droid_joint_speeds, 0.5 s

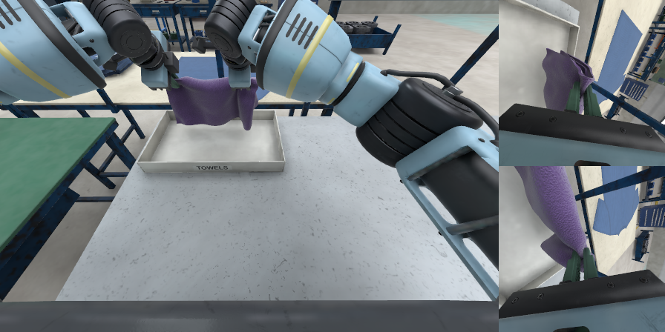R joints 124 0 -73 64 44 -88 149, 709 15 208, 69 -6 -72, 72 1 69, 8. L joints 131 37 -87 86 63 -73 -37, 713 217 205, 68 2 -73, 73 0 68, 9. Torso joints 341. Base. Head 0 50. Camera 213 0 417, 64 0 -77, 0 -100 0

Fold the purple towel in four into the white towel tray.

[0.00, -0.20, -0.12, -0.38, -0.16, 0.05, 0.00, 0.95, -0.07, -0.11, -0.03, -0.16, -0.14, 0.10, 0.02, 0.96, 0.000, 0.000, 0.000, 0.000, 0.00, 0.00]
